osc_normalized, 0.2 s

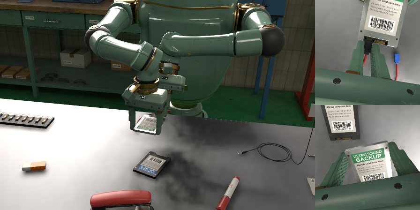R 612 -33 85, 2 0 -100, -9 -100 0, 69. L 513 -8 86, 46 -5 -89, -9 -100 0, 13. Camera 1429 174 595, -87 -18 -46, -22 98 2

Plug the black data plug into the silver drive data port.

[0.000, 0.000, 0.000, 0.000, 0.000, 0.000, -0.07, 0.020, -0.003, -0.004, -0.001, -0.039, 0.009, 1.00]
